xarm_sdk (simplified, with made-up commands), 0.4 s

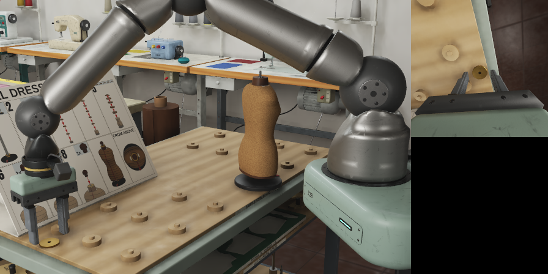R 631 -118 34, 0 1 -100, 87 50 0, 51. Base. Camera 580 881 492, -24 -93 -27, -97 25 -1
arm.set_servo_cartesian([630.5, -118.4, 33.9, -179.9, -0.4, 119.9])
arm.set_gripper_position(395)
base.move(0.0, 0.0, 0.0)

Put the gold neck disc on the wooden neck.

arm.set_servo_cartesian([631.0, -117.8, 22.4, -180.2, -0.2, 119.9])
